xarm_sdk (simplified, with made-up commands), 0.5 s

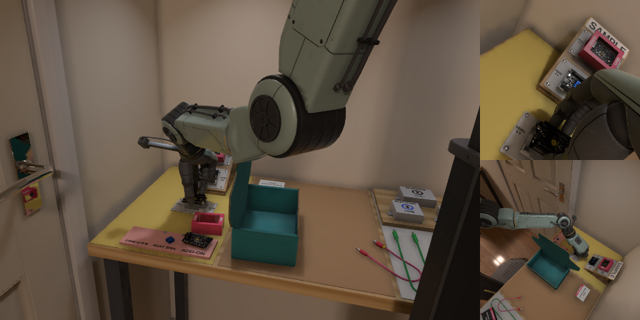R 321 -516 40, 0 0 -100, -24 -97 0, 35, tips 19 29 149, 31 82 150, 8 83 150, -14 51 67. Base. Camera 241 318 472, -4 -93 -37, -100 3 4
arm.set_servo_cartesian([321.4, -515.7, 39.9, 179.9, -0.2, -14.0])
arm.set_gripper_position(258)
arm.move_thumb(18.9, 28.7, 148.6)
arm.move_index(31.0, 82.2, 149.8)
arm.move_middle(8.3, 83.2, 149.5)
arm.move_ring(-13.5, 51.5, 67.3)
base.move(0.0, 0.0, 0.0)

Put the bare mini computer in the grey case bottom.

arm.set_servo_cartesian([321.1, -515.0, 32.1, 179.9, -0.2, -16.1])
arm.set_gripper_position(150)
arm.move_thumb(20.2, 35.9, 146.9)
arm.move_index(30.4, 78.5, 148.9)
arm.move_middle(8.1, 80.4, 148.8)
arm.move_ring(-13.5, 51.5, 67.2)
